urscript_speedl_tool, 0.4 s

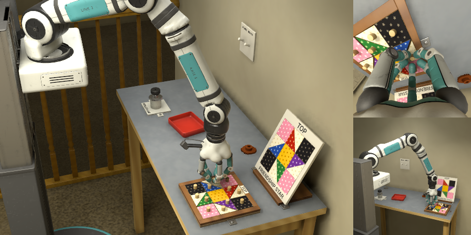R 119 1018 1278, 0 100 0, 86 0 51, 22, tips 0 -19 146, 17 -5 146, 12 16 146, -11 15 146, -17 -5 146. Base. Camera 1060, 0 53 85, 100 0 0

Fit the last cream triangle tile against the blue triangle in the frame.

speedl(in_tool([0.006, -0.005, -0.123, -0.23, -0.27, 0.00]), a=5)
rq_move(168)
set_thumb([0.000, -0.035, 0.000])
set_index([0.033, -0.011, 0.000])
set_middle([0.021, 0.027, 0.000])
set_ring([-0.021, 0.028, 0.000])
set_little([-0.034, -0.012, -0.001])
set_base([0.000, 0.000, 0.000])
